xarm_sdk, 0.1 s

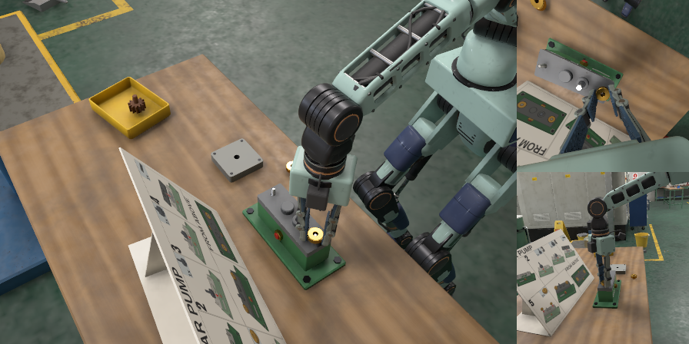R 613 203 103, 0 0 -100, -74 67 0, 27. Camera 926 619 840, -29 -60 -75, -89 45 -1
arm.set_servo_cartesian([612.6, 202.9, 103.3, 179.8, -0.2, -132.0])
arm.set_gripper_position(166)

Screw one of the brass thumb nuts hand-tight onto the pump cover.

arm.set_servo_cartesian([612.6, 203.2, 103.3, 179.8, -0.2, -132.0])
arm.set_gripper_position(2)
